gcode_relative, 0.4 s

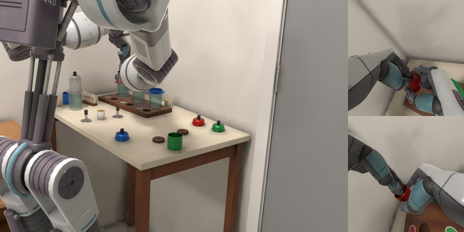R 856 433 116, 32 87 -37, 94 -35 -1, 30, tips 22 21 153, 23 88 155, 9 56 79. L 851 439 157, -1 2 -100, -91 -41 1, 1, tips 22 -48 152, 34 -69 155, 8 -68 154. Base. Camera -803 -813 581, 82 48 -30, 51 -86 4

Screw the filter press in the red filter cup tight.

T1 G91 G1 X0.0 Y0.0 Z0.0 A0.0 B0.0 C0.0 S15.6
T2 G91 G1 X1.0 Y1.9 Z0.0 A-0.3 B0.1 C-33.2 S0.0
